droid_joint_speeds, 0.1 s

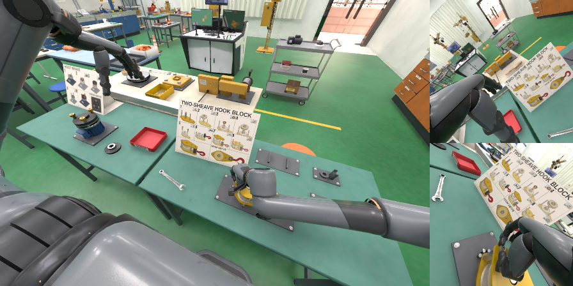R joints 66 43 -97 122 21 -58 81, 433 61 869, -1 1 -100, 82 58 -1, 1, tips 16 33 107, 25 56 108, 6 45 63, -13 42 57. L joints -16 79 59 124 91 -97 22, 405 450 1247, 0 0 -100, -100 0 0, 96, tips 17 13 122, 29 -106 123, 6 -107 125, -18 -107 121. Torso joints 682. Base. Camera 123 31 1437, 62 27 -73, 40 -92 0

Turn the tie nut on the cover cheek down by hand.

[-0.26, -0.71, 0.29, -0.24, 0.19, -1.79, 1.59, 1.00, 0.000, 0.000, 0.000, 0.000, 0.000, 0.000, 0.000, 0.000, 0.000, 0.000, 0.000, 0.000, 0.01, 0.02, 0.00, 0.00, 0.01, 0.00, 0.01, 0.00, 0.000, 0.000, 0.000, 0.000, 0.000, 0.000, 0.000, 0.000, 0.000, 0.000, 0.000, 0.000, -0.004, 0.000, 0.000, 0.00]
